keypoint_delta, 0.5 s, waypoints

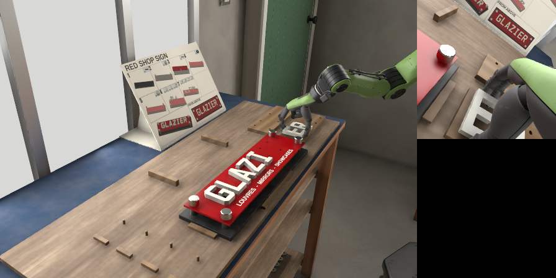R 299 532 1125, 0 100 1, -84 0 55, 65, tips 15 7 125, 24 86 125, 7 87 125, -10 42 57. Base. Camera 579, 0 45 89, 100 -1 0

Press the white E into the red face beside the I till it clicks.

R495442514480500500519500500t501520498i499490500m500490499r500500500 B500500500
